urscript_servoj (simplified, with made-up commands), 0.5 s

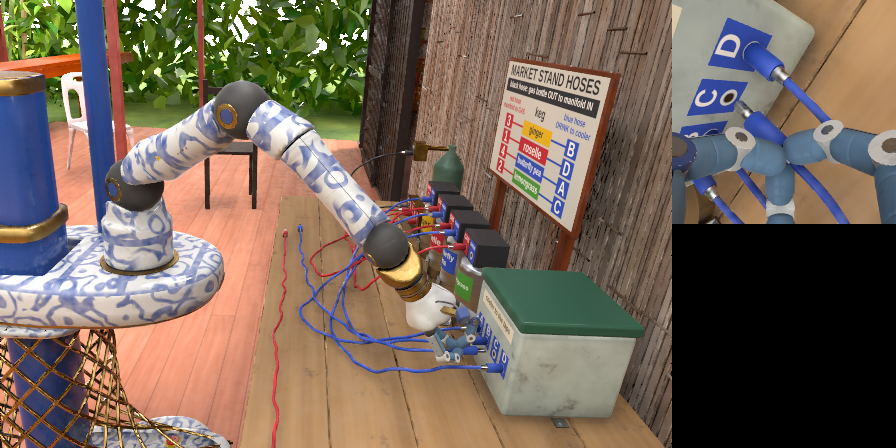R joints 34 50 8 81 40 20 114, 697 -260 87, 62 1 -78, -78 -1 -62, 3, tips 0 -8 129, 10 3 134, -10 3 134. Torso joints 499. Base. Camera 404 -1018 606, 7 93 -36, 100 -4 7
servoj([0.5887, 0.8739, 0.1422, 1.4190, 0.7037, 0.3432, 1.9954])
rq_move(250)
set_thumb([0.000, -0.008, 0.129])
set_index([0.010, 0.003, 0.134])
set_middle([-0.010, 0.003, 0.134])
set_torso([0.499])
set_base([0.000, 0.000, 0.0000])

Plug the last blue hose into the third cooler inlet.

servoj([0.5352, 0.9253, 0.1123, 1.3543, 0.7004, 0.3435, 2.0343])
rq_move(255)
set_thumb([0.000, -0.007, 0.129])
set_index([-0.001, 0.000, 0.127])
set_middle([0.003, -0.002, 0.126])
set_base([0.000, 0.000, -0.0001])
